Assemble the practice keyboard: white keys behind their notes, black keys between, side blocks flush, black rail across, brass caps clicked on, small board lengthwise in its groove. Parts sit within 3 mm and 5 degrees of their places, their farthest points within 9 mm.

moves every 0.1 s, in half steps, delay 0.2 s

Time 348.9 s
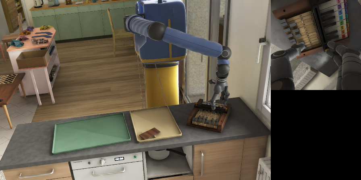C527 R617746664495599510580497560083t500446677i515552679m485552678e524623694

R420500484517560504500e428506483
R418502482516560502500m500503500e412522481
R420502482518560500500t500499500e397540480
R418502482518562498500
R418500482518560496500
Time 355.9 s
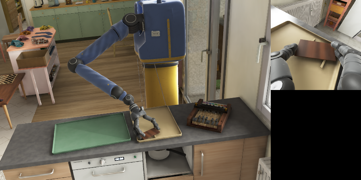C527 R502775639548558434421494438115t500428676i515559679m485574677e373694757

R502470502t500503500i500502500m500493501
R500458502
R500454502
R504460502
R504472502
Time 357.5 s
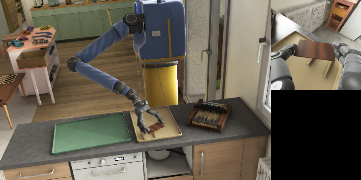C527 R513764637552557436425494434119t500426676i515563679m485572677e375688750

B500500532
hold
hold
hold
hold
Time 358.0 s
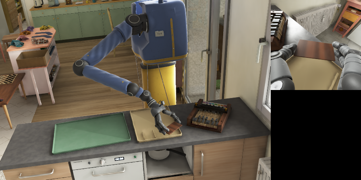C527 R538764635558558443433494426119t500426676i515563679m485572677e389688729

hold
R508490505504494504500
R512482507507486509500
R519470509511476513500
R527462514517468519500
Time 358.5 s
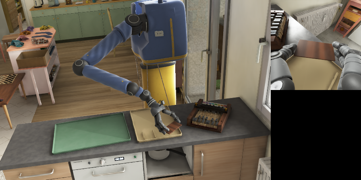C527 R538763635559560445435494424119t500426676i515563679m485572677e389688729

R533454516518462527500
R537448517520456531500e568432414
R541446519520452535500
R543442519517448539500
R548444525513446543500
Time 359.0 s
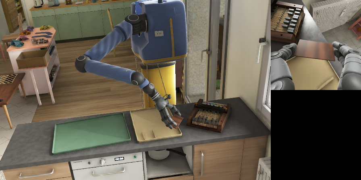C527 R545754640558578475465496407119t500426676i515563679m485572677e398676715

R556448530507444543500
R570452539503442540500e650416410
R585464550500438536500
R600476559496436532500
R608488565494438526500
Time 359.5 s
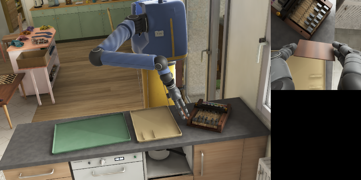C527 R559741648533594504515499401119t500426676i515563679m485572677e429656691

R610494568493440520500e653436460
R606496567491442515500e648398474
R606494569489442513500e647408484
R604494569487444513500e651416496
R600498565487448511500e646408508
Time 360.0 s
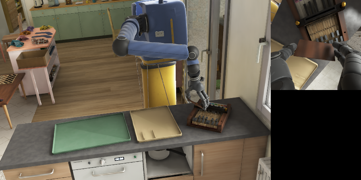C527 R586740664510599509566500425119t500426676i515563679m485572677e469638679

R583502554487456507500e623418516
R563510542490464503500e587458514
R538520529492476499500
R521524515494488498500
R508520507496496496500
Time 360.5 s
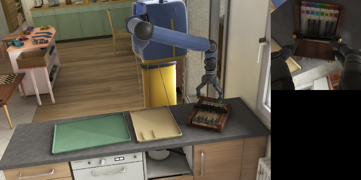C527 R608741678500600500591500458119t500426676i515563679m485572677e504617681

R504514504
R502504504498500498500
hold
hold
hold
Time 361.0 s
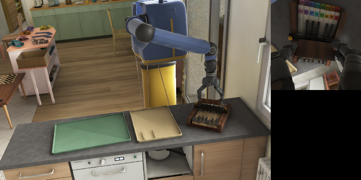C527 R609746679503600497592497461119t500426676i515563679m485572677e506620680

hold
hold
R502500502
hold
hold
hold
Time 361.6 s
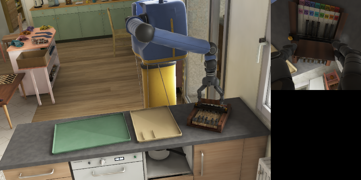C527 R609746679503600497592496461119t500426676i515563679m485572677e506620680

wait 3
R502506502496500502500
R502512502494502504500
R502512504
R502508504
R502504504496500502500
R502502504490500505500
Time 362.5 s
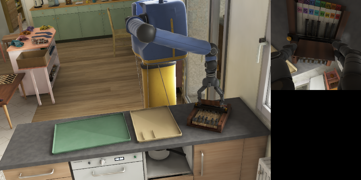C527 R610748679501600495592497460119t500426676i515563679m485572677e508621681

R502500506481500509500
R503500508475500512500
R503500510475502514500e569476519
R501500512479502513500e574464525
R501500512481500511500e570462527
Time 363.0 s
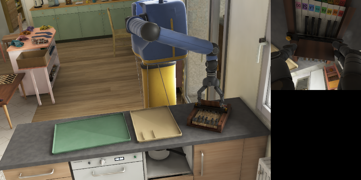C527 R609749679496598483592497461119t500426676i515563679m485572677e516619682

R501500510485500511500e566472527
R503502508487500511500e559488522
R504502506489500511500e553500520
R504502504491500511500
R506502506491500509500
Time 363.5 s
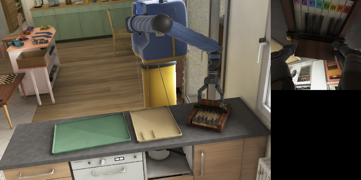C527 R610750681486593468592500460119t500427676i515563679m485573677e534610689

R506502506489500509500e549496521
R505502508487500509500e560488530
R505502508485500509500e564486534
R505502508485500507500e560490534
R505502508488500505500e548498527
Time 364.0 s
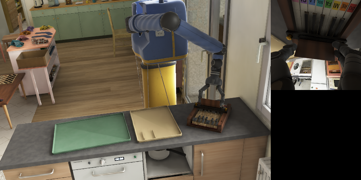C527 R610751681478589460592505460119t500427676i515563679m485573677e547609695

R504502506492500505500e533504518
hold
R500498502
hold
hold
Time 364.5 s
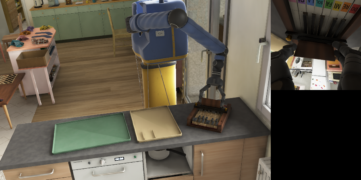C527 R612751683473583452591506459119t500426676i515563679m485573677e558607701

R502502506498500500500
R503506508496500502500
R503508508496500502500
R502508506498500502500
hold
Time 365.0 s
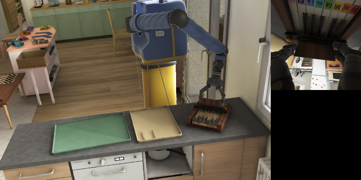C527 R612752683473582450591506459119t500426676i515563679m485573677e560608702

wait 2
Rt500502501m500497501
Rt500499500m500499500
Rt500498500i500502500m500501500
Rt500497500i500503500m500503500
Rt500496500i500505500m500504500
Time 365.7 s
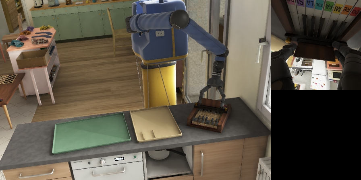C527 R612754684472582450591506459120t500426676i515563679m485574677e561609703

Rt500493500i500512500m500507500
Rt500495500i500513499m500505500
Rt500498500m500502500
hold
Ri500502500m500499501
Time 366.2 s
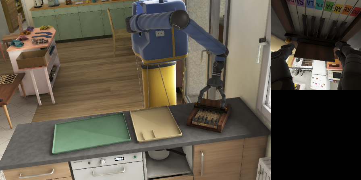C527 R612754684472582450591506459136t500418676i515574679m485580677e561609703

hold
hold
hold
hold
hold
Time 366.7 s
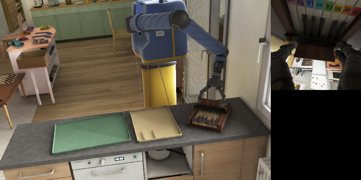C527 R612754684472582450591506459138t500419676i515579678m485580678e561609703

R502484504502500498500t500497501i500503500m500503500
R505468510504500496500t500493502i500510501m500510500
R507446515508500497500i500510500m500510500
R509428519514502495500t500493500i500507500e459452491
R510410523519502493500e447438490
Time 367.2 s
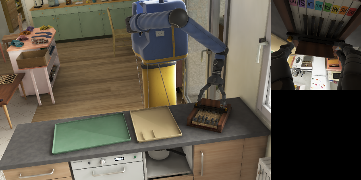C527 R613750685473583452591506459151t500413677i515587679m485587678e559607702

R512404525519502491500t500497499e450424501
R512412523517502491500e461418513
R511426521515500493500e467436512
R507448515512500497500
R505466508508502499500
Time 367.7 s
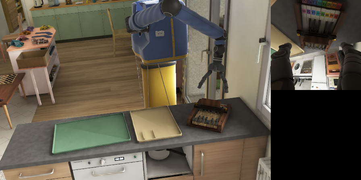C527 R616728691479591465591505459152t500408677i515591678m485590678e548588703

R504484504
hold
hold
hold
hold
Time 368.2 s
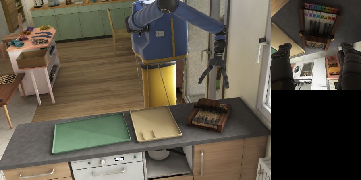C527 R617722692480593469591506459152t500408677i515591678m485590678e544583703

hold
hold
hold
hold
hold
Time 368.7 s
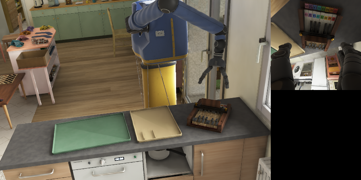C527 R617722692480593469591506459152t500408677i515591678m485590678e544583703

hold
hold
hold
hold
hold
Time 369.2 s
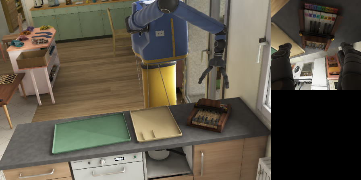C527 R617722692480593469591506459152t500408677i515591678m485590678e544583703

hold
hold
hold
hold
hold
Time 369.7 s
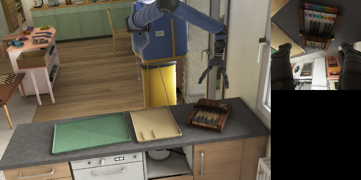C527 R617722692480593469591506459152t500408677i515591678m485590678e544583703

done
